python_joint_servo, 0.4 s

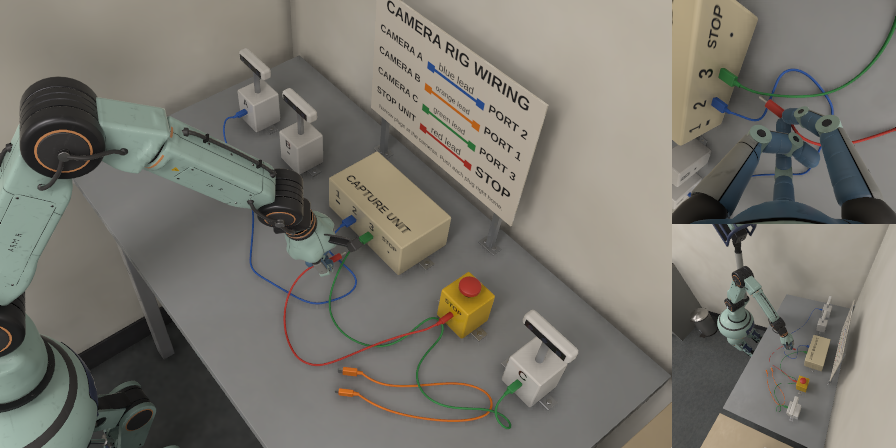R joints 19 19 106 22 27 142, 512 -152 924, 36 0 -93, -93 -2 -36, 12, tips 0 29 103, 6 3 145, -7 3 145. Torso joints 218. Base. Camera 54 -809 2010, 37 51 -77, 81 -59 0
arm.servo_j([0.338, 0.323, 1.857, 0.389, 0.478, 2.478])
arm.gripper.move(0.012)
arm.move_thumb(0.000, 0.029, 0.103)
arm.move_index(0.006, 0.003, 0.145)
arm.move_middle(-0.007, 0.003, 0.145)
torso.move(0.218)
base.move(0.000, 0.000, 0.000)

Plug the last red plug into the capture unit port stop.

arm.servo_j([0.340, 0.350, 1.855, 0.395, 0.449, 2.472])
arm.gripper.move(0.026)
arm.move_thumb(0.000, 0.028, 0.102)
arm.move_index(-0.018, 0.001, 0.130)
arm.move_middle(0.017, 0.001, 0.130)
